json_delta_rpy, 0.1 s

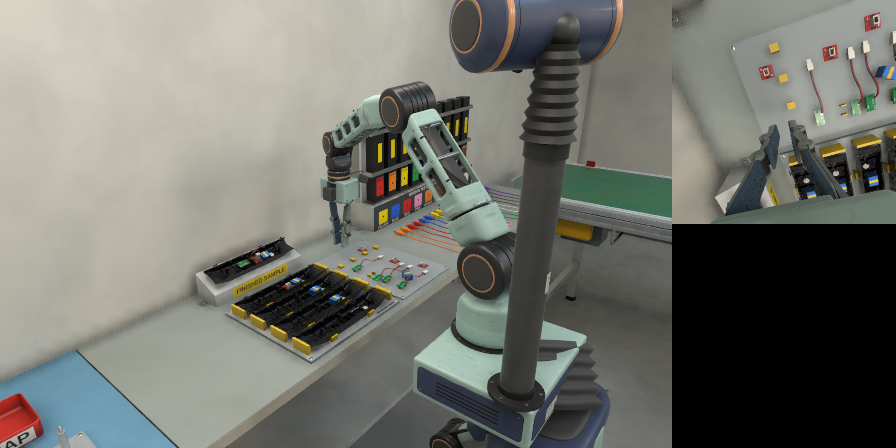R 573 -174 880, 0 0 -100, -100 4 0, 20. Base. Camera -306 800 1448, 63 -68 -37, -74 -67 -3

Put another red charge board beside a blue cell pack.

{"arm": {"position": {"x": 1.2, "y": -23.2, "z": -0.7}}}
